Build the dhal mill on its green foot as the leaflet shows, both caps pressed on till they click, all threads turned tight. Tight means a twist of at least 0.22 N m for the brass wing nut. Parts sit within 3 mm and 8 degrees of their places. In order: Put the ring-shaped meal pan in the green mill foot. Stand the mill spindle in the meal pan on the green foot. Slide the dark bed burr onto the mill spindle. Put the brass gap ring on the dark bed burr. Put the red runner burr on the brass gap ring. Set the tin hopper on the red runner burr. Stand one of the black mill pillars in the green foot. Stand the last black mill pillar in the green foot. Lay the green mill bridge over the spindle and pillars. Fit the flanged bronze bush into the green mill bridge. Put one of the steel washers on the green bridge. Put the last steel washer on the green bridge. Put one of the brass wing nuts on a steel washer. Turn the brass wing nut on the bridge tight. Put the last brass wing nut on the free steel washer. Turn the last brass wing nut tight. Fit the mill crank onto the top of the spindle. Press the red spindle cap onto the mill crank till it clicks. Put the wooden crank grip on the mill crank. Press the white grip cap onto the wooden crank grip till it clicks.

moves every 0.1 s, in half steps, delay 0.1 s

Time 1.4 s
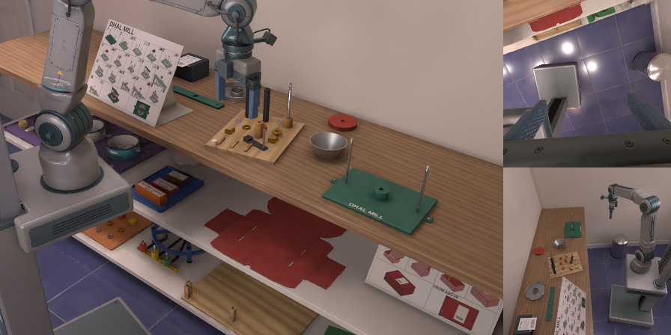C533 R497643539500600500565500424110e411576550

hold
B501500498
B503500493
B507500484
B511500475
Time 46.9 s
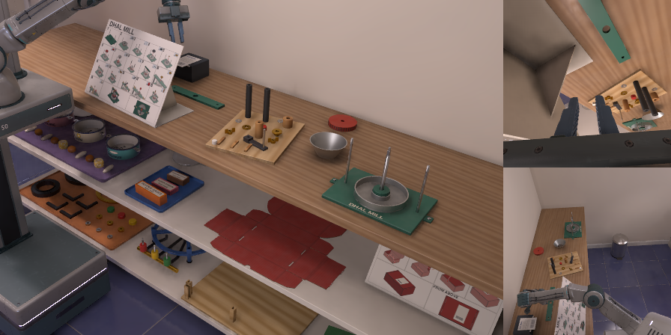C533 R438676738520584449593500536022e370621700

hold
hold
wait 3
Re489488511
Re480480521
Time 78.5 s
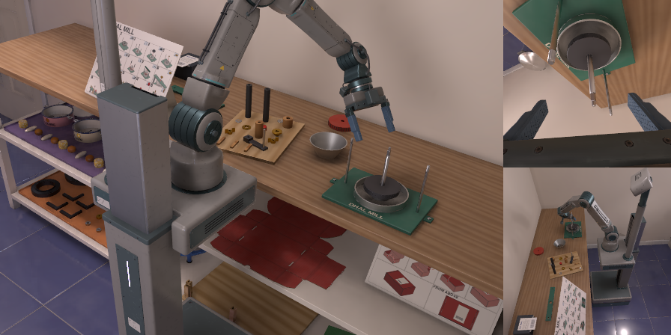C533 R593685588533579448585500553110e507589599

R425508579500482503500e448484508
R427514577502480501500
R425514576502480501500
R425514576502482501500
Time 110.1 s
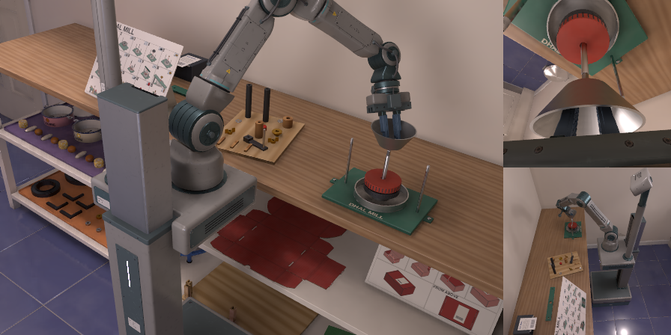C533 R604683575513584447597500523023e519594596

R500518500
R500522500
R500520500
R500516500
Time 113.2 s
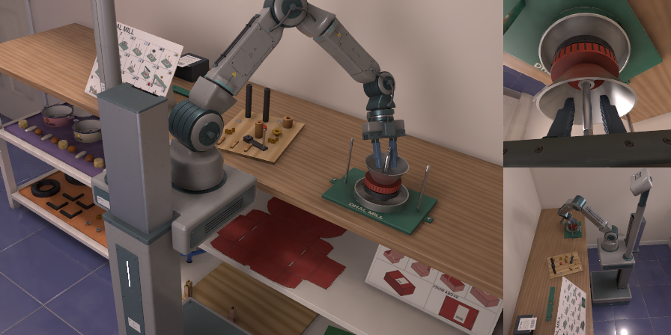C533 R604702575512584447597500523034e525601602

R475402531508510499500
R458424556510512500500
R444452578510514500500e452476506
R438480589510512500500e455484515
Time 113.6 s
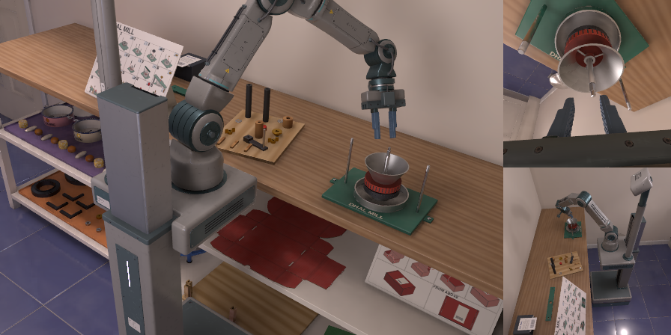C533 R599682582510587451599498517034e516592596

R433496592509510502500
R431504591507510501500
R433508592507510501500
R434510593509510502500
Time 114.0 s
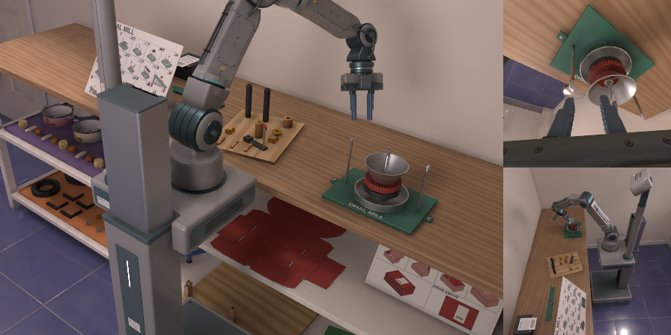C533 R584679601506590457600498509034e507589600

R433508592510510500500
R433508592508510499500
R431508594507508501500
R434508593509508502500
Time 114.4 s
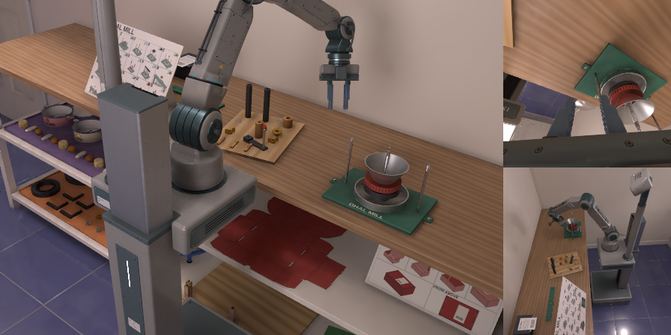C533 R570681621503592462600497501034e500588603

R434508593510510500500
R434508590508510499500
R434508593508510499500
R433508595509510502500e475514531
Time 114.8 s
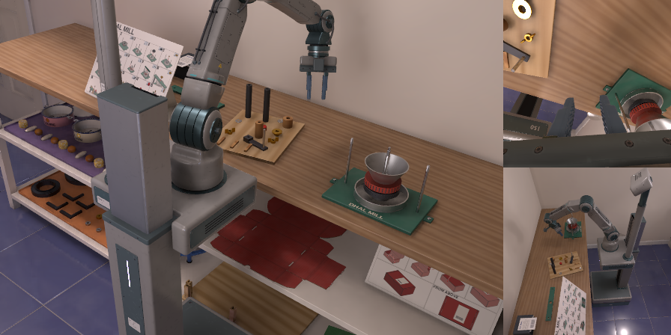C533 R555683641501594467600497495034e495589608

R433508595509508502506
R433508592510508500500
R433508592508510499500
R434508590507508501500
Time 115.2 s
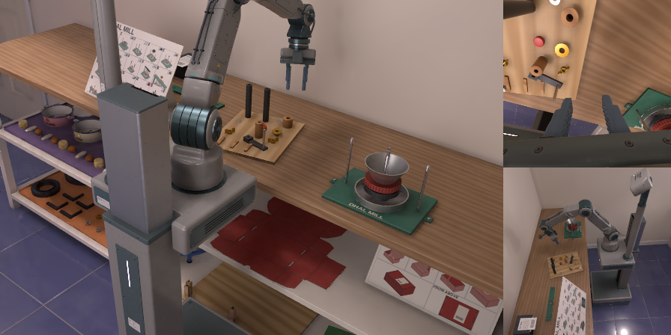C533 R541684661498596473599498488040e490593615

R434512593507508501500
R439516587507508501500
R444522578508508499500
R459526555508508499500
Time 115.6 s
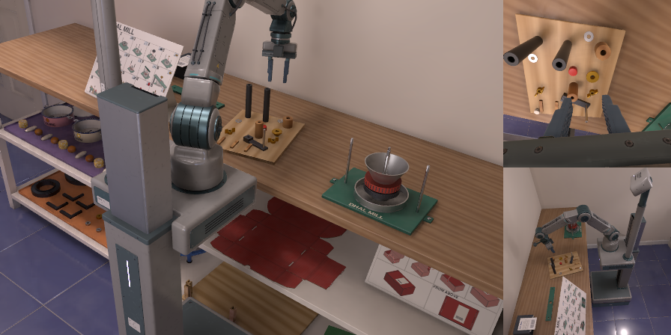C533 R526687681497598478598499481040e487598623

R478526531507508501500
R493516512
hold
hold
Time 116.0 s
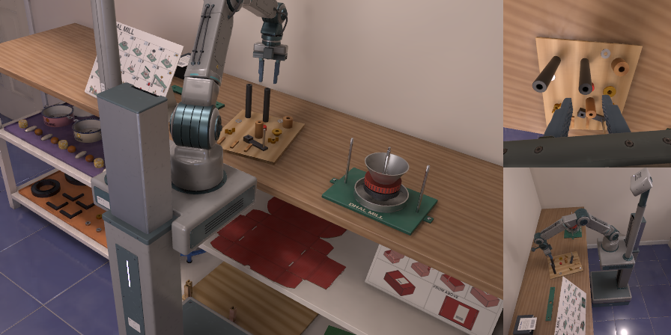C533 R521692689496598482597500476040e485601627

hold
R500518500
R499536502
R499546502
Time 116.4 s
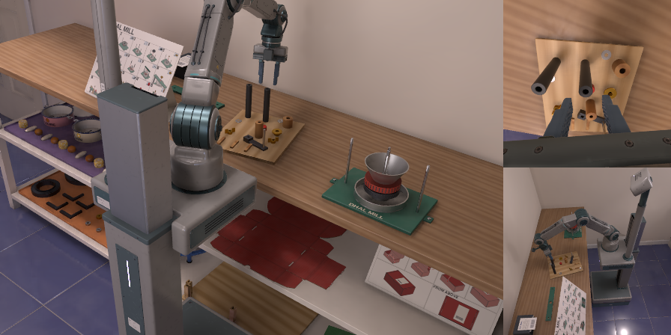C533 R520694689496598483597500476040e485602627

R499546502e496514515
R500542500e496514515
R500536500
R501520498
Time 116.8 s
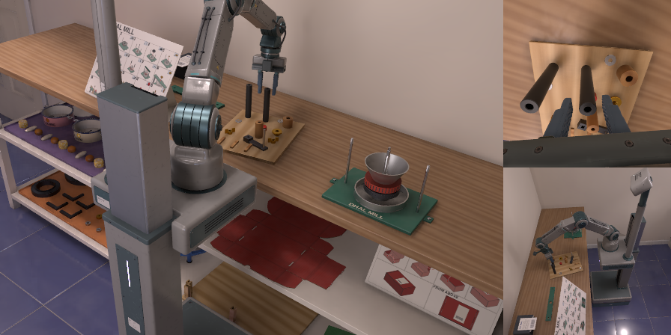C533 R520704689496598483597500476040e485605631

R501506498
R500500500503500500500
R500500500503500500460
R500500500500500500500
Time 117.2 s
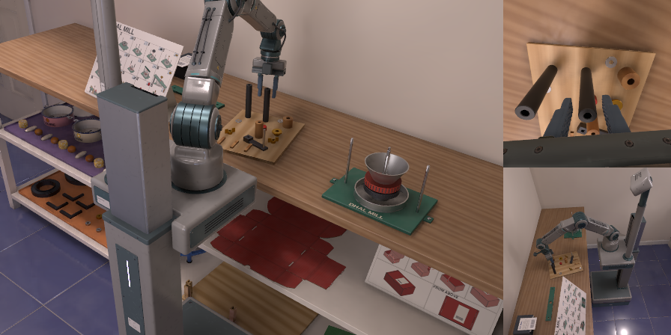C533 R520705689496599484597500476037e486606631

hold
hold
hold
hold
R500480500
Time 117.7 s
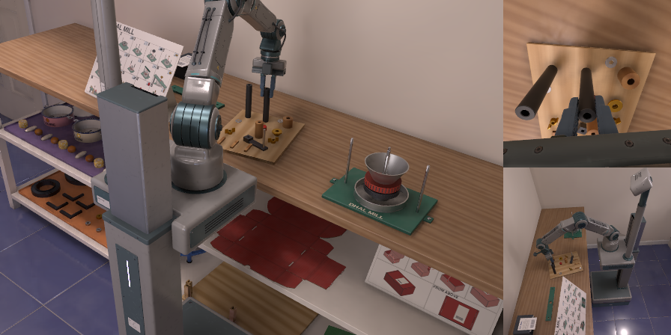C533 R520705689496599483597500476021e486606631

R501460498
R505444494
R511440486
R534446460
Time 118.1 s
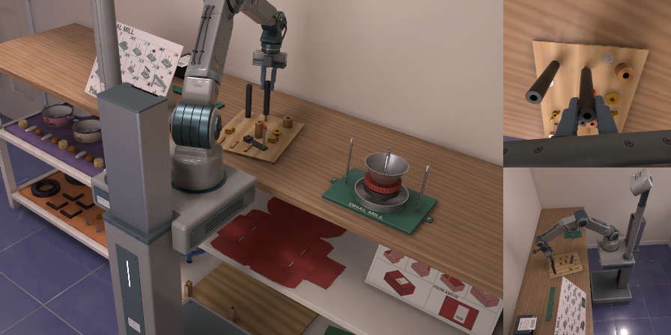C533 R521697689496599484597500476021e485603629

R552456437500502500500
R565468421
R567476418
R567480418
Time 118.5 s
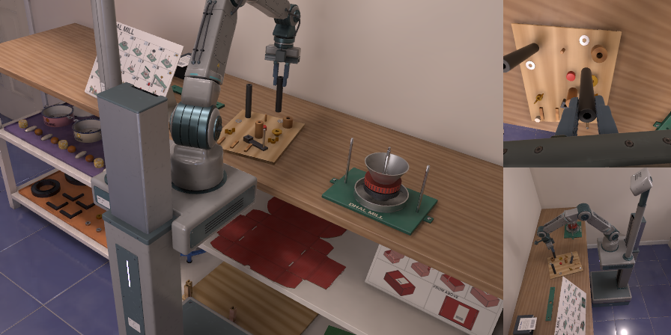C533 R532688675496599484597500475021e488596620

R567480418
R567480415e517482465
R568482416
R567482418500502500500
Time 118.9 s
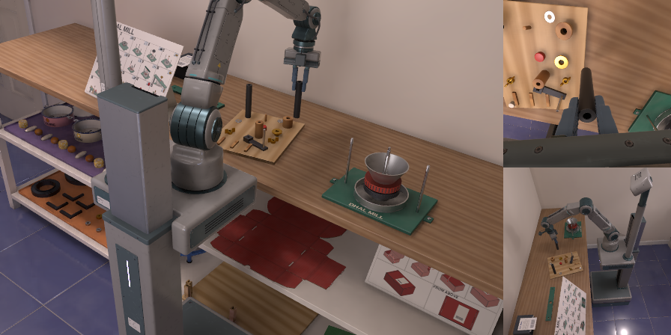C533 R547684657496599484597500476021e493590611

R567482418
R568480416
R567482418
R567482418498502499500
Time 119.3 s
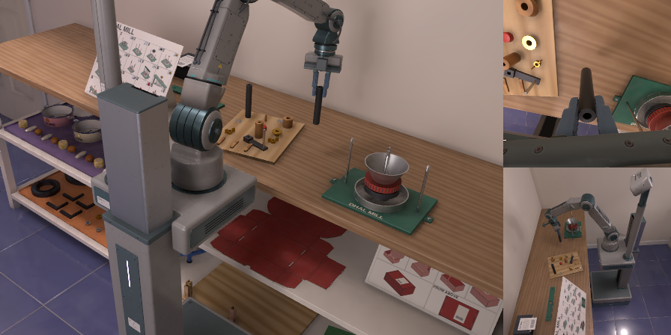C533 R561681639495599484597500475021e498588604

R568482416
R567480415
R566480417
R567482418499500502500
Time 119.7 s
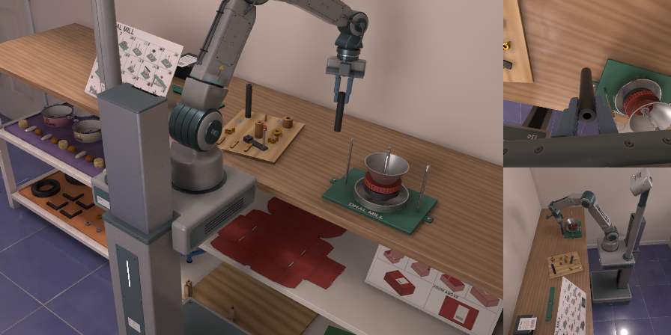C533 R576677622496599484597500474021e503587598

R569484419499502502500e537510488
R570482418e536512487
R567482418e538512484
R566482417
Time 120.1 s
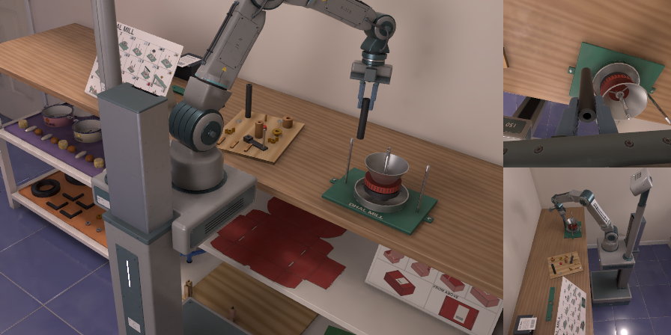C533 R591673604495598483596500473021e511589595

R567482418
R567482418500502500500
R567482418
R568482416
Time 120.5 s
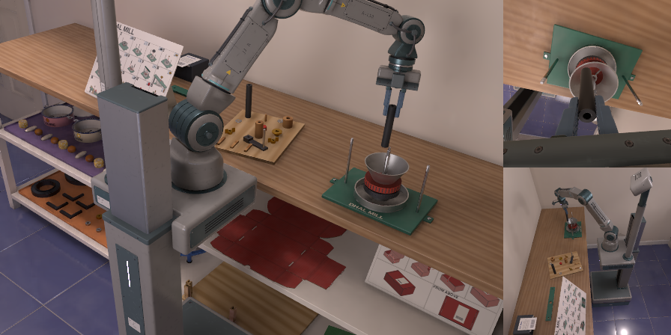C533 R605669586494598484596501472021e522593590

R567482418
R563484423
R557486431
R542488447
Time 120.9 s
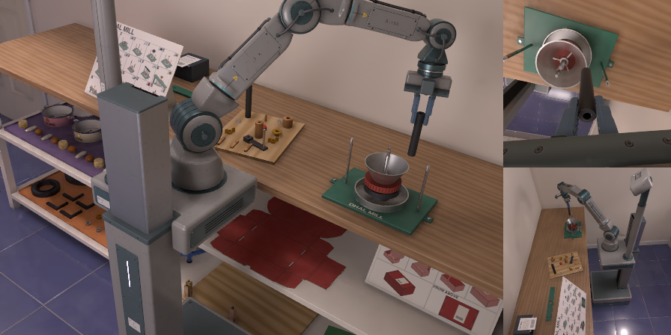C533 R619666569494598484596501472021e534600583

R527492465
R512494484
R504498495500502500500
hold
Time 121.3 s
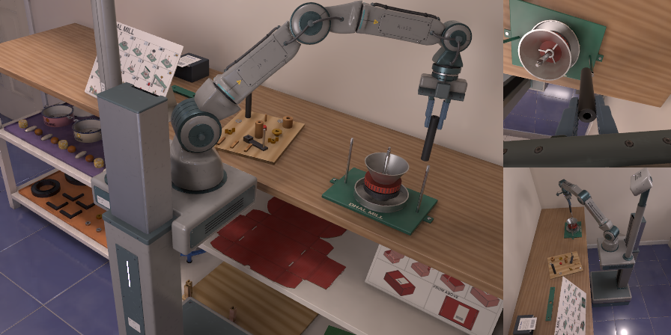C533 R625664563495599484596500472021e540605578

hold
R503502492
R507504485
R508504481
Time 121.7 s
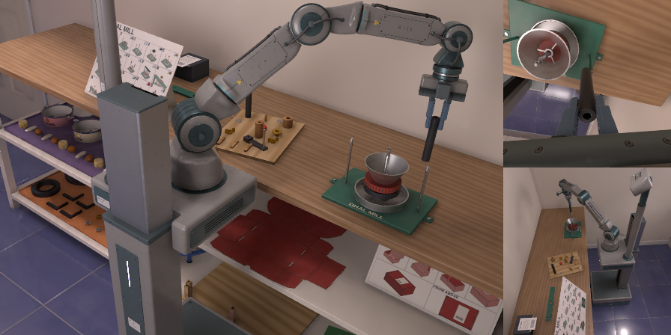C533 R625665562495598484596501471021e541605578

R507504485
R505502491
R502502494
R500506497
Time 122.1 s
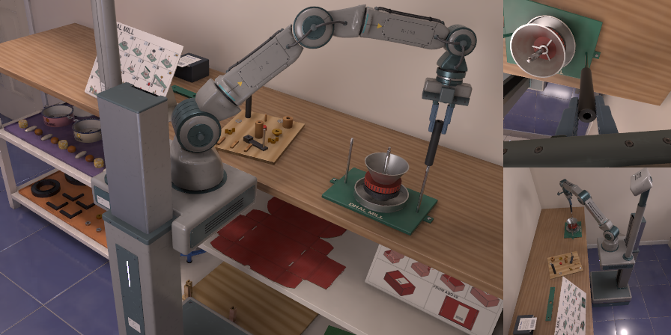C533 R627665559495599484596501471021e542607576

R498512499
hold
hold
hold
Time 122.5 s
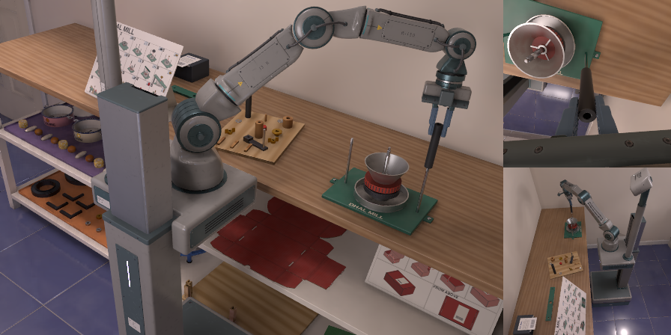C533 R627667559495599484596501471021e542607576

R498504499501500498500
R498510496
R499512494503500500500
R499510494503500500500
R498510496
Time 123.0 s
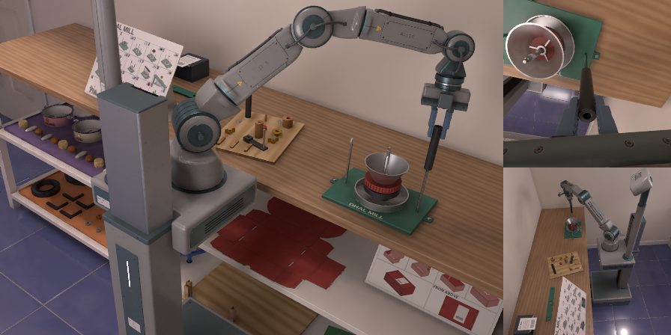C533 R626669558495599485596500471021e542606576

R498508496
R498510499
R500510497
hold
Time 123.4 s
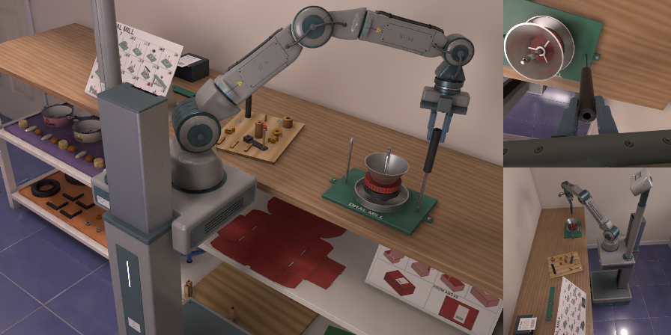C533 R626671558496599486596500471021e542606575

hold
hold
R500508503497500500500e502508514
R502520507494500501500e504512518
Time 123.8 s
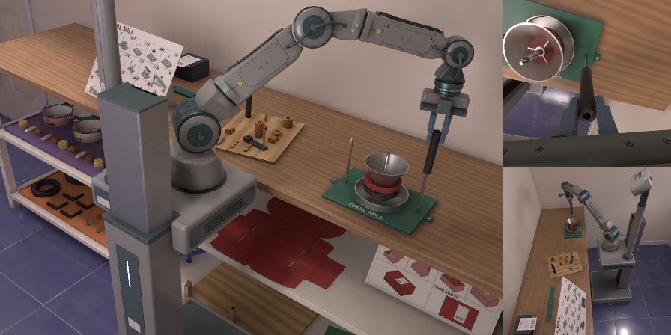C533 R626672558495599486596500471021e542606575

R502532507e506510515
R500540503
R498552499
R500560500
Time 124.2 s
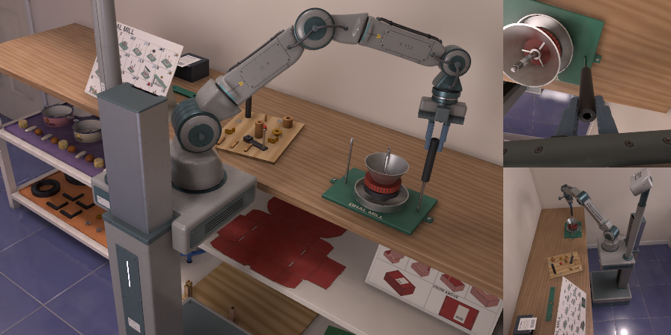C533 R627680558495599484596500471021e543608578

R502562501
R500560500
R499560502
R499560502
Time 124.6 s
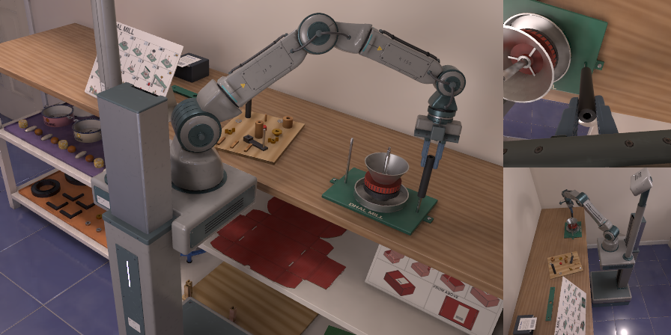C533 R627693558495599484596500471021e546611579

R500554500
R500544500
R500530500
R499518502
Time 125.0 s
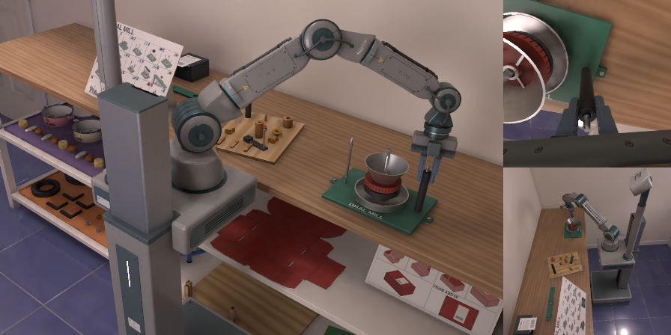C533 R627704559495599484596500471021e548615580

R499508502
hold
R500502500
hold
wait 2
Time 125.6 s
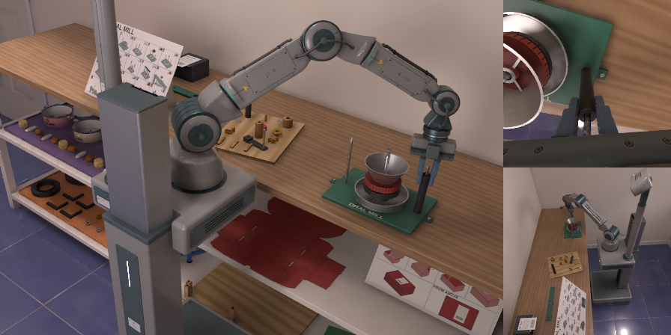C533 R627705559495599484596500471021e549616580

R500500500500500500511
hold
hold
hold
hold
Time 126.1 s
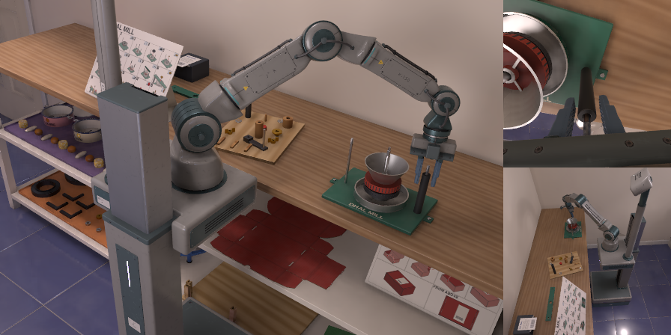C533 R627706559495599484596500471032e549616580

hold
R500478500
R499454502
R495426503
R491410508500502500500
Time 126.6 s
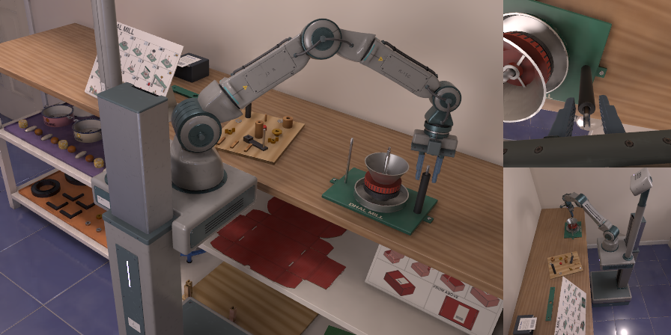C533 R627701559495599484596500471032e547614580

R479406524e464462513
R464416543500502500500e454456523
R446438562499502502500
R436462572
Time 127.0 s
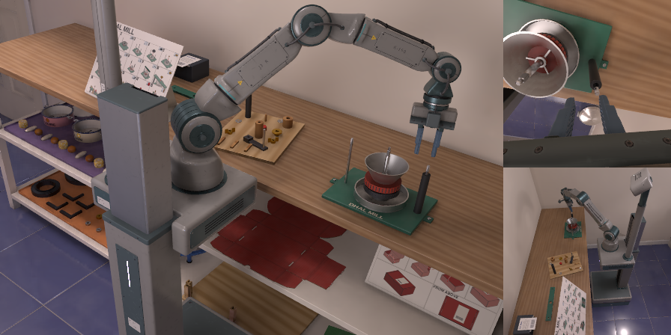C533 R622682564495599484595500470032e540606582

R430486580500502500500
R428498581
R427504583500502500500
R428506581
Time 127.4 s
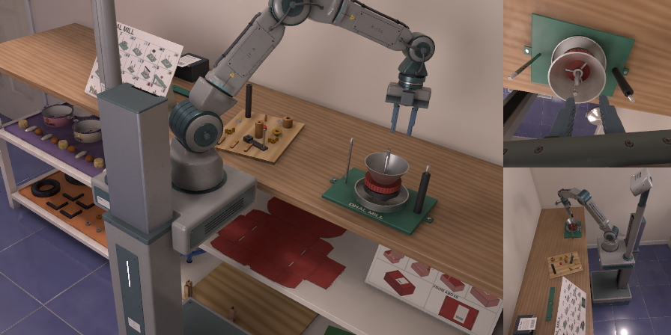C533 R607678580495599484595499469032e526595588

R427506583502502501500
R428506581502504501500
R428506581e452482526
R429506584
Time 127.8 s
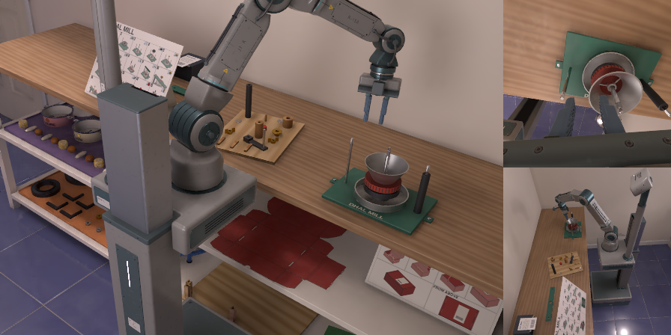C533 R592679598495599484594500467032e514590593

R429506584
R428506581500502500500
R428506581
R427506583500502500500
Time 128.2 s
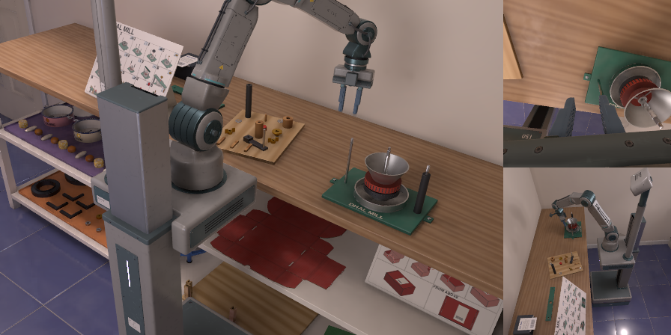C533 R576680615495599484594500466032e504586597

R427506583
R428506581502502501500
R428506581502502501500
R428506581
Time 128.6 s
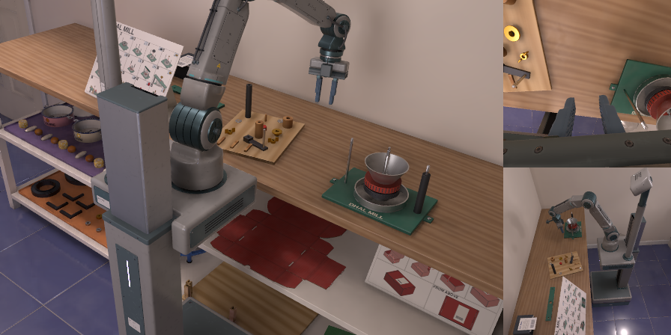C533 R560682633494599484594500465032e497585600

R428506581500502500500
R428506581
R428506581500502500500e471514533
R427508583e472516536
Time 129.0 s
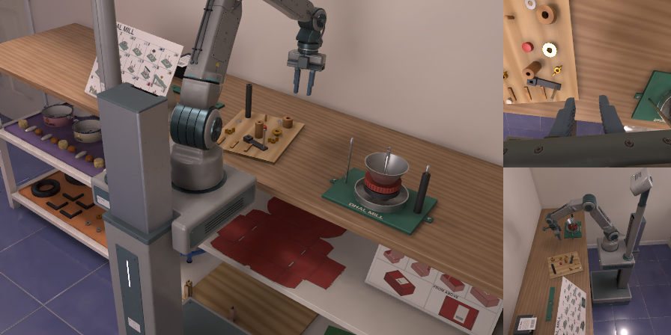C533 R545683650494599484593500464032e491586605

R429506584500502500500e474518536
R428506581502502501508e477518535
R428506581502502501500
R428508581
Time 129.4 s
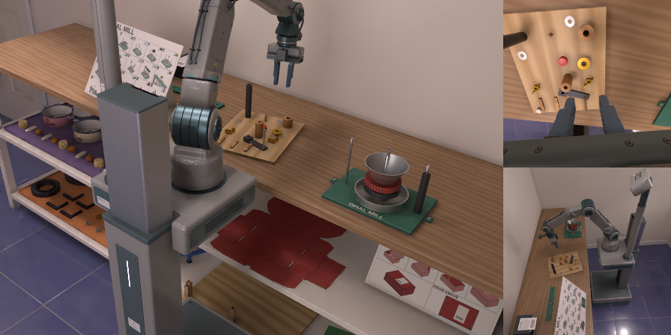C533 R529684668494598484593500462032e485590613

R427508583500502500500
R428510581
R433514575
R441520565
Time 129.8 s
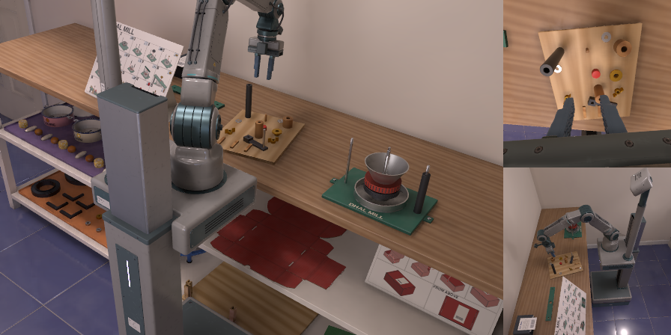C533 R514686685494598484592500461040e481596622

R460524547502502501500
R476526527
R491516511
hold
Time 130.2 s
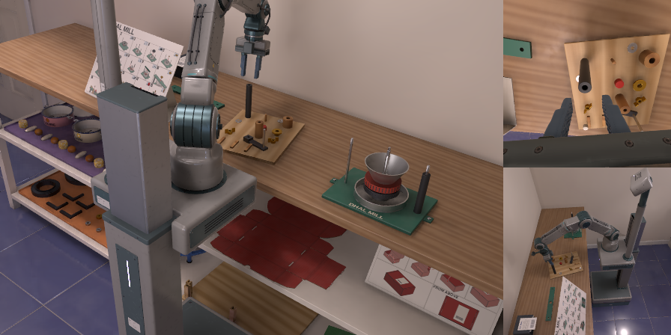C533 R504691696493598484592500460040e478602629

hold
hold
hold
R501518498
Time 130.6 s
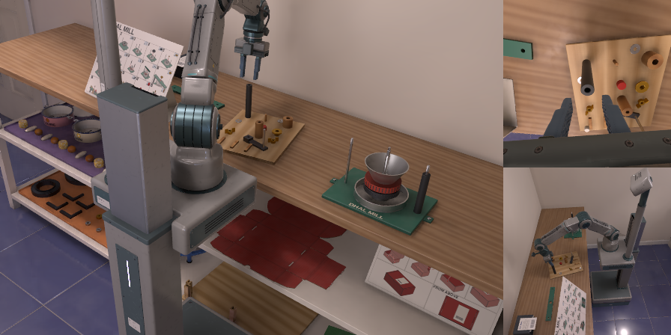C533 R504691696493599484592500460040e478603629

R501538498
R503550500
R503548500
R501544498
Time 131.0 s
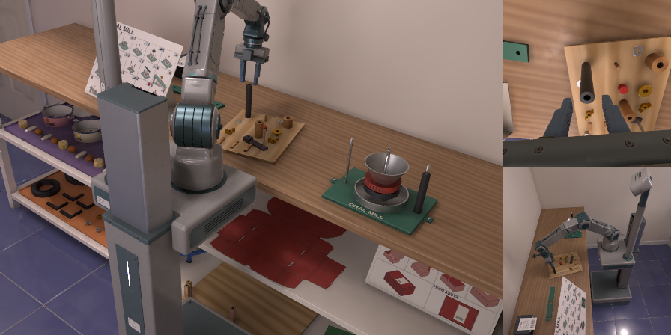C533 R504698696493599484592500460040e478605631

R500536500
R497522500
hold
hold
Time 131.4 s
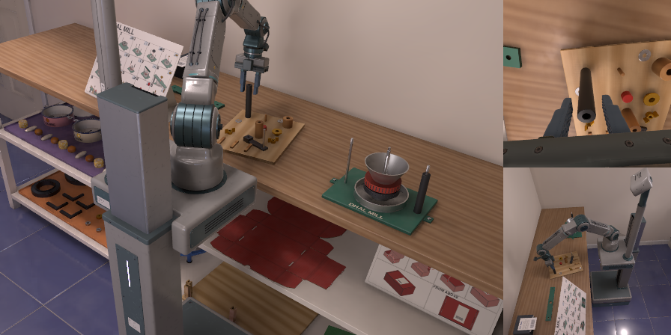C533 R504706696493598484592500460040e479607633

R501498498500500500460
hold
hold
hold
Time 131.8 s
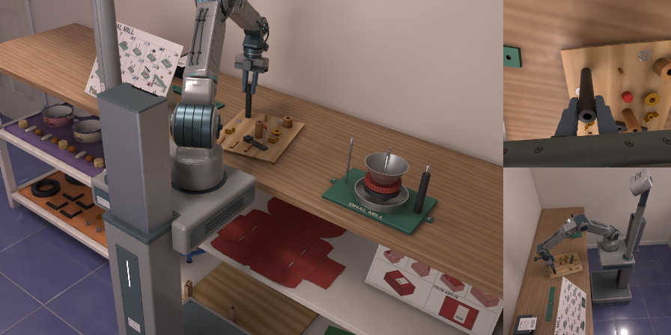C533 R504706696493598484592500460021e479607633

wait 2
R500478500
R500456500e489486489
R505440494500504500500e489478481
R513438480500508500500e498470473
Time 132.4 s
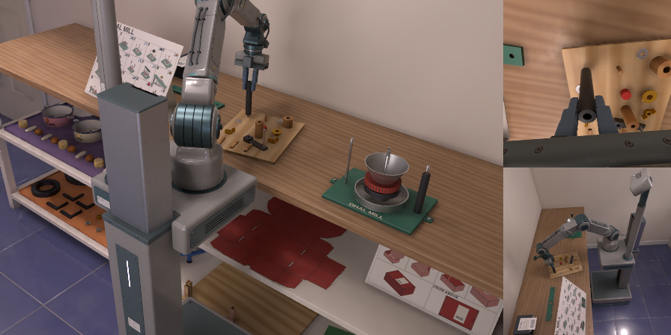C533 R504701696493599484592500460021e478606632

R536444454498508499500e509458459
R554454431500508500500e517454450
R564464416500510500500
R565470411500508500500
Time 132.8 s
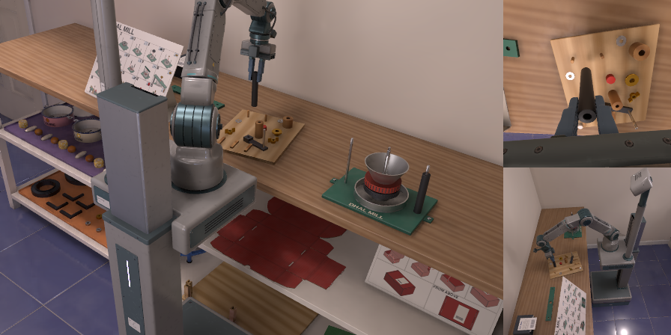C533 R511690687492599485589500455021e479598624

R566472410498508499500
R568474411500510500500
R567476412500510500500
R568474411497510500500
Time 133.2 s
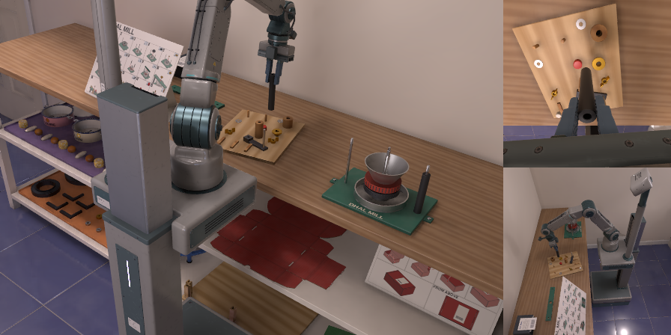C533 R525684668491599486586500449021e484589612

R565474411497510500500
R565474411500510500500
R568474411500510500500
R568474411500510500500
